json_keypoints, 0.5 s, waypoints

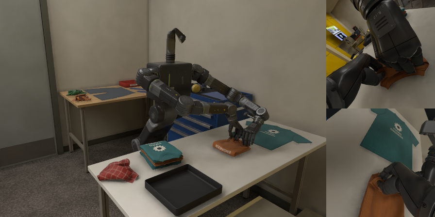R 397 220 837, -5 -23 -97, 20 95 -24, 0, tips 16 47 120, 20 61 126, 4 58 125, -13 53 122, -28 55 109. L 503 225 838, 3 -24 -97, -10 97 -24, 0, tips 18 -45 122, 23 -61 127, 3 -59 126, -13 -51 122, -27 -53 109. Base. Camera 1323 -1035 1482, -77 57 -29, 59 81 2
{"right": {"points": [402.4, 248.0, 954.1, 394.8, 210.6, 839.9, 398.7, 229.6, 835.1], "thumb": [15.9, 46.5, 120.4], "index": [20.2, 61.2, 125.6], "middle": [4.3, 58.5, 124.8], "ring": [-12.5, 53.0, 121.8], "little": [-27.6, 54.9, 109.3]}, "left": {"points": [499.7, 253.7, 954.1, 501.7, 234.9, 835.1, 503.8, 215.6, 839.9], "thumb": [18.4, -44.8, 121.7], "index": [22.6, -60.8, 126.7], "middle": [3.1, -58.7, 126.1], "ring": [-12.5, -51.3, 121.7], "little": [-27.4, -53.3, 109.2]}, "base": [0.0, 0.0, 0.000]}

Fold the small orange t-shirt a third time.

{"right": {"points": [398.2, 239.3, 956.7, 392.6, 208.4, 839.5, 399.2, 243.0, 835.5], "thumb": [14.7, 29.3, 124.6], "index": [21.1, 62.4, 125.4], "middle": [4.1, 62.9, 125.1], "ring": [-12.5, 62.9, 121.7], "little": [-27.6, 65.0, 109.3]}, "left": {"points": [502.3, 243.5, 956.7, 501.5, 248.0, 835.4, 505.5, 211.3, 839.7], "thumb": [14.7, -28.4, 124.4], "index": [21.1, -62.0, 125.0], "middle": [4.0, -62.7, 124.9], "ring": [-12.5, -62.1, 121.6], "little": [-27.4, -64.4, 109.2]}, "base": [-0.4, 0.0, 0.000]}
